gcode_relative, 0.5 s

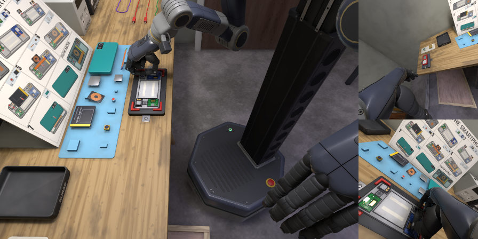R 381 -184 878, -2 1 -100, 89 -46 -2, 6, tips 18 32 106, 18 62 108, 7 43 72, -10 40 63, -22 41 56. L 334 359 1116, 0 0 -100, -100 0 0, 96, tips 15 12 123, 21 -106 124, 4 -106 125, -13 -107 122, -28 -104 102. Base. Camera 536 389 1420, -26 -53 -81, -89 45 -1

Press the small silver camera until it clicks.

T1 G91 G1 X-11.0 Y3.6 Z-12.3 A1.2 B1.7 C0.1 S6.3
T1 M100 (ring) 0.1 0.1 1.3
T1 M100 (little) 0.7 -0.1 1.6
